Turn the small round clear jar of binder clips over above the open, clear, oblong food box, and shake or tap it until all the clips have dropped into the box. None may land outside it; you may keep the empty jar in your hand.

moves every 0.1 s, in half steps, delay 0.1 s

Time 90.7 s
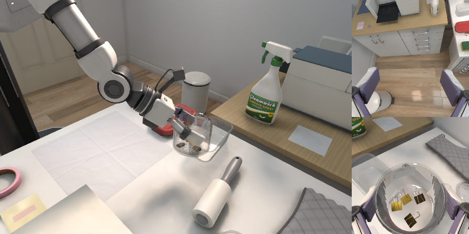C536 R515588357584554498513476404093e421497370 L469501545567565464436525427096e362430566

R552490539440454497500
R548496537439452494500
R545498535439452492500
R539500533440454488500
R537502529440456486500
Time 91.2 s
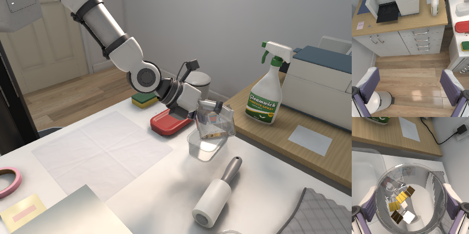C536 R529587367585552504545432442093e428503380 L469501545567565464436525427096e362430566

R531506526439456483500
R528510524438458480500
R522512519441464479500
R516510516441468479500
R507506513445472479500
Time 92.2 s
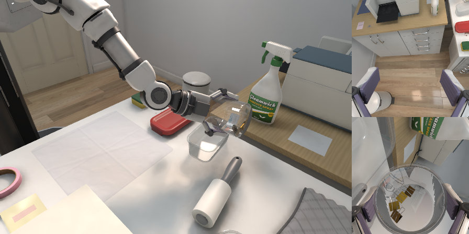C536 R538591376593533513523417550093e432518387 L469501545567565464436525427096e362430566

R484506512452484483500
R484504512452486483500
R485502508451486485500
R485502508451486485500
R485500503451488485500
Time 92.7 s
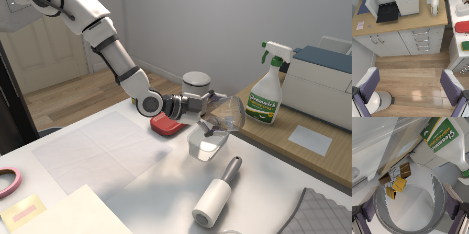C536 R535593379596526513504443582093e433520387 L469501545567565464436525427096e362430566

R487498502453488486500
R488498501455490487500
R489498499457490488500
R492498498466494491500
R496494500478496495500
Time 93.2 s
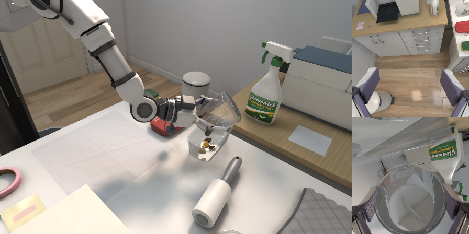C536 R532594379597520514490481598093e432521387 L469501545567565464436525427096e362430566

R497478501
R497464501
R497486501500500500500
R497514501
R497506501
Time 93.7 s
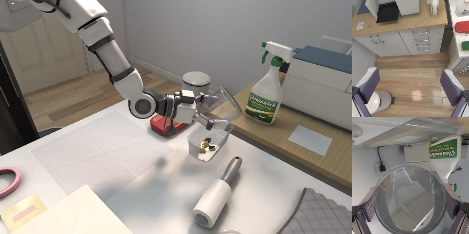C536 R532590378597519514488491599093e432518386 L469501545567565464436525427096e362430566

R497480501
R496488503
R496516503
R497524501
hold
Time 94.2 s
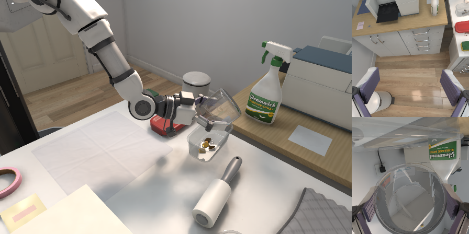C536 R532592379597519514488491599093e432520386 L469501545567565464436525427096e362430566

hold
hold
hold
R496494503506500501500
R497492501514502503500
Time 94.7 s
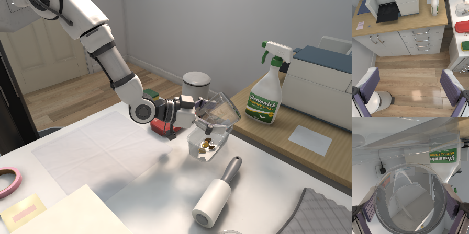C536 R532594378597519514488491599093e432521387 L469501545567565464436525427096e362430566

R497488501528506506500
R497484501542510511500
R496480500559514516500
R496476498569516519500
R493476496576520523500
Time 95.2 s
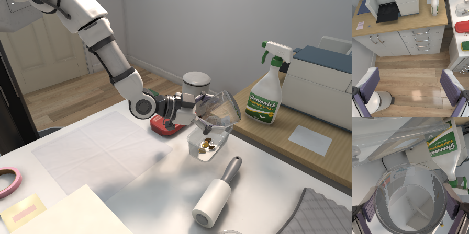C536 R532591378597522513496462592093e432517386 L469501545567565464436525427096e362430566

R493476496577522526500
R491478495577524526500
R489480494576526527500
R488482493574530527500
R489482492573534526500
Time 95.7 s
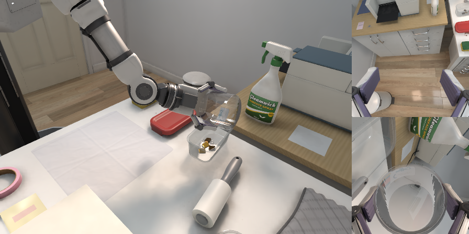C536 R530586377593535513525415546093e430507383 L469501545567565464436525427096e362430566

R487482491571538525500
R486484488570540522500
R486486488571544520500
R484488487569546519500
R484488487567548516500
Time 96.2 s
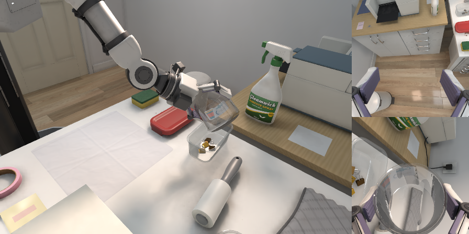C536 R527583374588547509548415477093e428499381 L469501545567565464436525427096e362430566

R483490486566550513500
R481492485565552510500
R480492482567554507500
R480492482567552502500
R480492482564548500500
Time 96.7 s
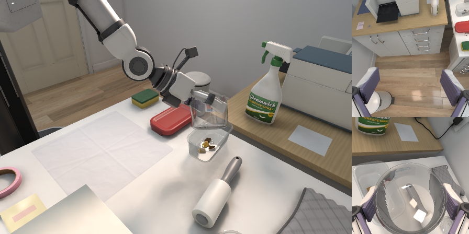C536 R523581370584554500531453417093e425493380 L469501545567565464436525427096e362430566

R482494483556542498500
R483496486547534498500
R487496491532522499500
R491496495519512499500
R496496500509506500500
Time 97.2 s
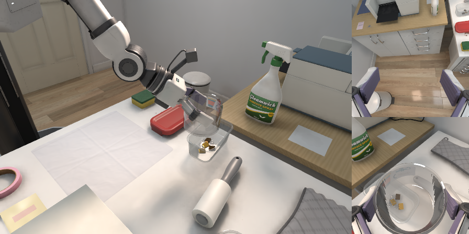C536 R520581366584554497499496400093e423491376 L469501545567565464436525427096e362430566

hold
hold
hold
hold
hold
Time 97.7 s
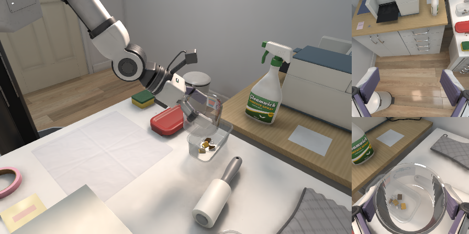C536 R519581365584555497496500400093e423491376 L469501545567565464436525427096e362430566

hold
hold
hold
hold
hold
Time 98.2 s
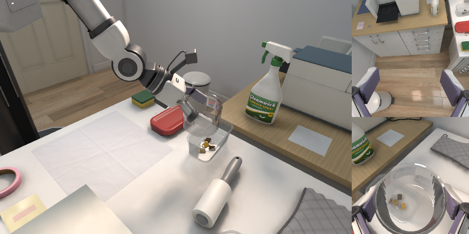C536 R519581365584555497496500400093e423491376 L469501545567565464436525427096e362430566

hold
hold
hold
hold
hold
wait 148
done
